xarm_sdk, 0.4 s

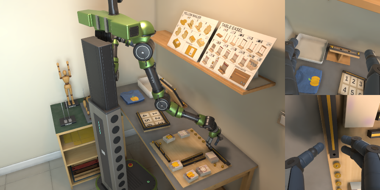R 424 -561 62, 0 0 -100, -97 25 0, 33, tips 0 -25 145, 12 25 146, -12 24 147. L 474 323 581, 82 -18 -55, -14 -98 11, 126, tips 0 75 145, 12 -74 147, -12 -74 147. Base. Camera -790 -1274 1268, 54 67 -50, 77 -64 -3
right.set_servo_cartesian([424.4, -560.8, 61.6, 179.8, 0.2, -104.5])
right.set_gripper_position(220)
right.move_thumb(0.0, -25.3, 145.2)
right.move_index(11.5, 24.7, 146.3)
right.move_middle(-11.5, 24.3, 146.5)
left.set_servo_cartesian([474.2, 322.8, 580.7, 168.8, -55.9, 1.0])
left.set_gripper_position(850)
left.move_thumb(0.0, 75.2, 145.4)
left.move_index(11.5, -74.1, 146.5)
left.move_middle(-11.5, -74.1, 146.5)
base.move(0.0, 0.0, 0.0)

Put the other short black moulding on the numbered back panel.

right.set_servo_cartesian([424.1, -561.3, 28.3, 180.0, -0.5, -104.6])
right.move_thumb(0.0, -25.0, 145.2)
right.move_index(11.5, 24.0, 146.3)
right.move_middle(-11.5, 23.8, 146.3)
left.set_servo_cartesian([474.4, 322.7, 580.7, 168.8, -55.9, 0.9])
base.move(0.1, 0.0, 0.0)
